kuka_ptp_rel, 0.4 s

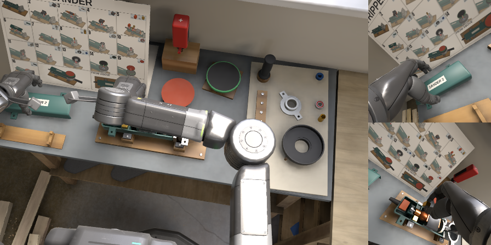R joints 94 -2 -87 85 56 -91 85, 486 127 131, -6 -1 -100, 100 0 -6, 1, tips 15 37 124, 16 60 125, 7 45 63, -10 42 56, -22 41 51. L joints 94 79 -100 107 64 -50 40, 491 412 62, -1 0 -100, -100 -4 1, 76, tips 15 -1 125, 24 -92 126, 7 -92 126, -10 -40 66, -21 -39 59. Torso joints 257. Base. Camera 72 -94 1143, 36 5 -93, 16 -99 0

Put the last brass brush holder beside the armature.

R: PTP_REL {A1 -2.00, A2 -0.74, A3 -1.73, A4 -0.55, A5 -2.08, A6 1.12, A7 1.75}
R: GRIP(0.0)
L: PTP_REL {A1 -0.04, A2 0.05, A3 -0.03, A4 -0.01, A5 0.00, A6 0.09, A7 -0.03}
L: GRIP(76.3)
